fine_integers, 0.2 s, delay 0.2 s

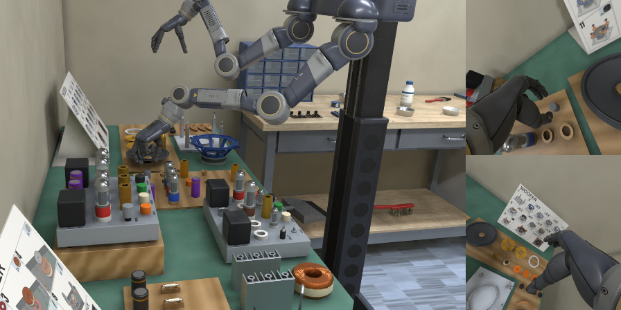R 541 -377 375, 0 0 -100, 100 0 0, 96, tips 15 -12 123, 21 106 124, 4 106 125, -13 107 122, -28 104 102. L 658 15 65, -1 0 -100, -98 -17 1, 35, tips 15 -22 124, 24 -72 125, 6 -72 125, -10 -40 66, -21 -39 60. Base. Camera 774 1481 595, -25 -91 -33, -97 25 6
54065,-37734,37458,-22215,-22210,37,9600,1497,-1204,12307,2111,10564,12424,396,10632,12533,-1253,10667,12163,-2814,10435,10223,65818,1482,6513,24023,-20179,-149,3515,1489,-2175,12417,2378,-7190,12525,649,-7192,12492,-986,-3998,6586,-2143,-3908,5950,0,0,0

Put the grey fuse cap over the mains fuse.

54070,-37724,37456,-22216,-22213,34,9600,1492,-1200,12307,2112,10562,12425,393,10631,12533,-1256,10666,12164,-2816,10434,10224,65816,1367,4841,24029,-20179,-96,3525,1481,-2165,12446,2381,-7184,12527,576,-7222,12488,-990,-3990,6576,-2108,-3917,5944,9,4,-5
